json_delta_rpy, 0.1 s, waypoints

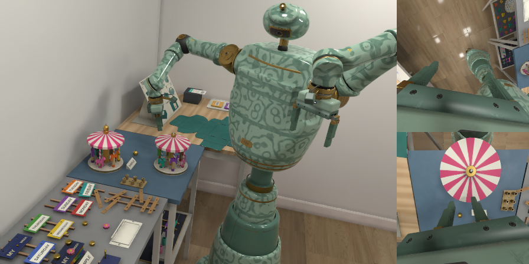R 256 -435 195, -15 13 -98, 64 77 0, 38. L 300 350 502, 0 0 -100, 0 -100 0, 110. Base. Camera 1250 880 948, -62 -66 -42, -76 65 11

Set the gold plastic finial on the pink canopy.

{"right": {"position": {"x": 14.3, "y": -32.4, "z": -20.1}, "rotation": {"roll": 0.1, "pitch": 0.3, "yaw": -8.9}}, "left": {"position": {"x": -0.2, "y": -0.2, "z": 0.1}, "rotation": {"roll": 0.0, "pitch": -0.1, "yaw": 0.0}}, "base": {"forward": -0.1, "left": 0.3, "turn_left": 0.0}}
